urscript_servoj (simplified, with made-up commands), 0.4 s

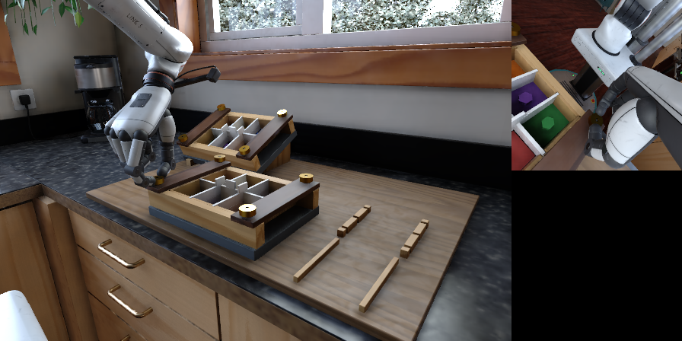R joints -32 27 88 -41 126 142, 450 230 88, 1 -1 -100, -91 -41 0, 8, tips 23 46 154, 25 87 157, 9 64 89, -14 61 79, -31 60 72. Torso joints 520. Base. Camera 147 -382 334, 65 68 -33, 71 -70 -3
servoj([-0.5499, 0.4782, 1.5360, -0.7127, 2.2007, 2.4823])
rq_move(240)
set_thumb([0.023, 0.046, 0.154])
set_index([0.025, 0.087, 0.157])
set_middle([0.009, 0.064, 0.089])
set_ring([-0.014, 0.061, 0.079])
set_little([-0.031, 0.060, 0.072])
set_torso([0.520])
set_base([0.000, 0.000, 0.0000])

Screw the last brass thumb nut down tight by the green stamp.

servoj([-0.4306, 0.4590, 1.5686, -0.4127, 2.0853, 2.8888])
set_thumb([0.023, 0.045, 0.154])
set_index([0.025, 0.088, 0.157])
set_ring([-0.014, 0.060, 0.079])
